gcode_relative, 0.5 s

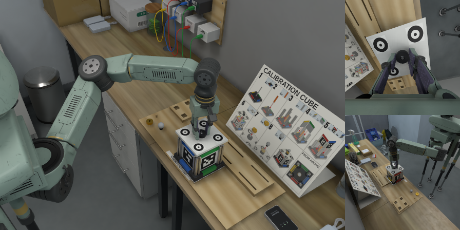R 736 -27 182, 0 0 -100, -97 26 0, 30. Base. Camera 250 -649 985, 37 63 -68, 86 -50 1

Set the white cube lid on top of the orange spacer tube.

G91 G1 X0.1 Y0.1 Z-11.8 A0.0 B0.0 C0.0 S20.0
